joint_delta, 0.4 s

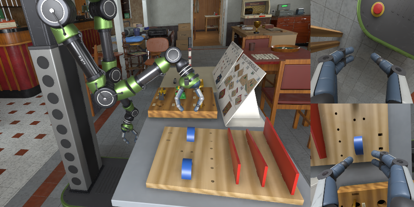R joints -16 14 107 153 86 5, 569 -174 879, -2 -33 -94, -100 4 1, 43, tips 0 -31 145, 12 29 146, -12 29 147. L joints 60 -8 38 -15 -60 -34, 126 281 381, 22 -11 -97, -93 -34 -17, 40, tips 0 29 146, 12 -28 147, -12 -28 147. Torso joints 560. Base. Camera 592 -1026 1284, -18 90 -40, 98 17 -7

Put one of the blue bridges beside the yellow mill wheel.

R531489465510445494501t500500500i500500500m500501500 L500500500500500500501t500500500i500500500m500500500 B500500500
